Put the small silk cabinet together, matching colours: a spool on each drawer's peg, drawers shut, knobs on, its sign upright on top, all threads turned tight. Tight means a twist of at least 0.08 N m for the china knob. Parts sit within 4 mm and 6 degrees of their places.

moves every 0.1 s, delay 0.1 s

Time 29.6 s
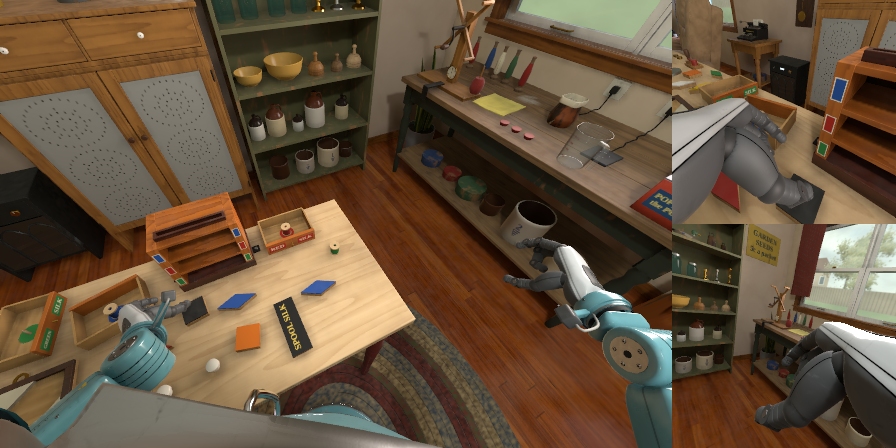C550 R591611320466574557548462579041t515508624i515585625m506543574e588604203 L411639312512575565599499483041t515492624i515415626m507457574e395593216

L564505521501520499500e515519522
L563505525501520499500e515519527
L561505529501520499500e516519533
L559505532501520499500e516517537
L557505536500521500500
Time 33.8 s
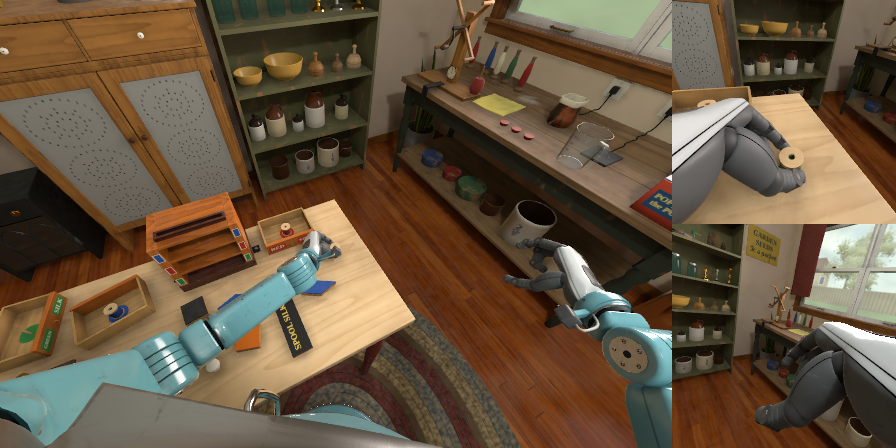C550 R591611320466574557548462579041t515508624i515585625m506543574e588604203 L497656360561572533548500412013t515475624i515438625m507457572e432607269

Lm500500497
Lm500500497
hold
L500499500m500500497
L499490499
L499479497m500500497e489498502
L498468489e483499497
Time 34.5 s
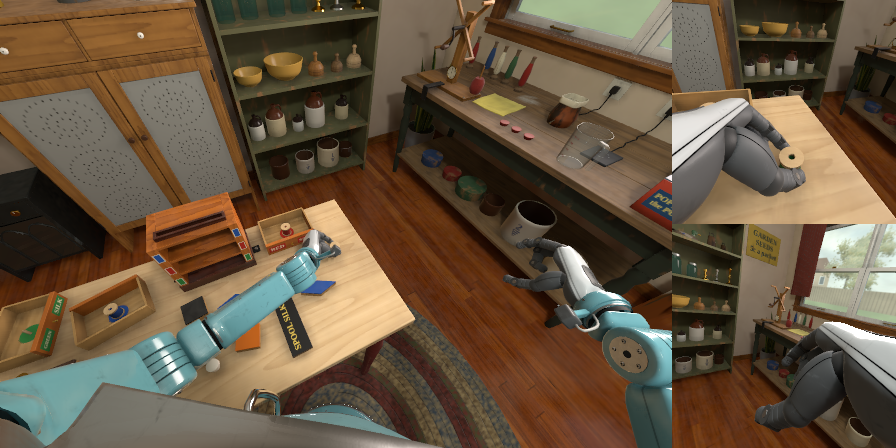C550 R591611320466574557548462579041t515508624i515585625m506543574e588604203 L497652359561572533548500412013t515475624i515438625m507456566e430607269

L496463479m500500497e480501491
L495467470e480502484
L495473466e483502482
L496480471m500499499e487502484
L497487480e492501489
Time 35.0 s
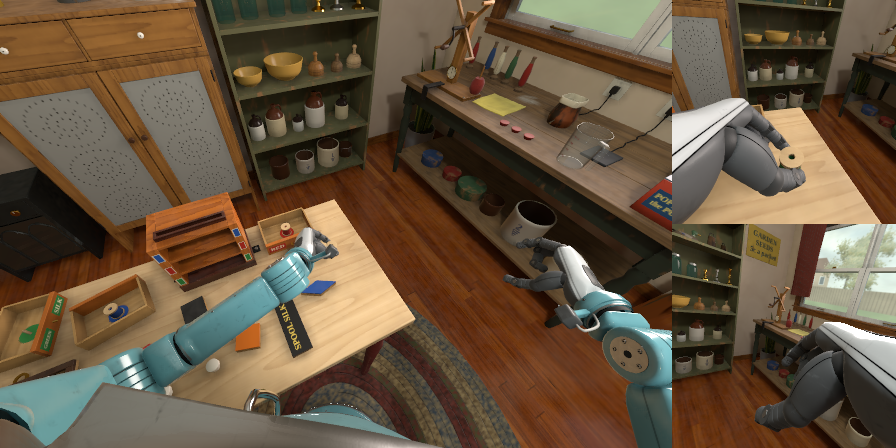C550 R591611320466574557548462579041t515508624i515585625m506543574e588604203 L494636345561572533548500412013t515475624i515438625m507456563e420608262

L499493490e496500495
hold
hold
hold
B498502500
B494508500
